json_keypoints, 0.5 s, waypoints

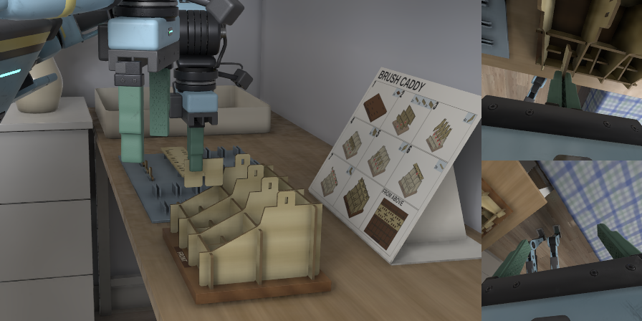R 462 -276 1041, -1 1 -100, 1 -100 -1, 110. L 440 139 909, -1 1 -100, 37 -93 -1, 3. Base. Camera 637 -994 1200, -10 96 -24, 99 11 2
{"right": {"points": [462.9, -276.6, 1161.4, 461.6, -211.0, 1041.8, 462.9, -341.0, 1041.0]}, "left": {"points": [440.8, 137.3, 1029.4, 444.2, 128.1, 909.2, 435.7, 149.2, 909.5]}, "base": [0.0, 0.0, 0.000]}

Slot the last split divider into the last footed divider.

{"right": {"points": [462.6, -276.6, 1161.5, 461.5, -211.0, 1041.9, 462.7, -341.0, 1041.2]}, "left": {"points": [440.3, 142.5, 990.2, 444.3, 134.2, 870.1, 436.8, 152.8, 870.3]}, "base": [-0.2, -0.2, 0.000]}
